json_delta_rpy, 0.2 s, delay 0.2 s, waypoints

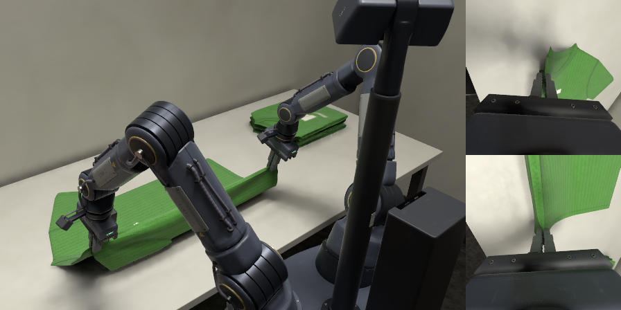R 487 -291 133, 27 0 -96, 96 1 27, 4. L 480 327 131, 26 0 -97, 96 2 26, 6. Base. Camera -462 745 961, 64 -59 -49, -66 -75 4

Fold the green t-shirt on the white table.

{"right": {"position": {"x": -31.3, "y": -0.3, "z": -26.3}, "rotation": {"roll": 0.2, "pitch": 0.7, "yaw": -0.1}, "grip": 0.00}, "left": {"position": {"x": -31.0, "y": 0.2, "z": -26.3}, "rotation": {"roll": 0.1, "pitch": 0.6, "yaw": 0.0}, "grip": 0.03}, "base": {"forward": 0.0, "left": -0.3, "turn_left": 0.0}}
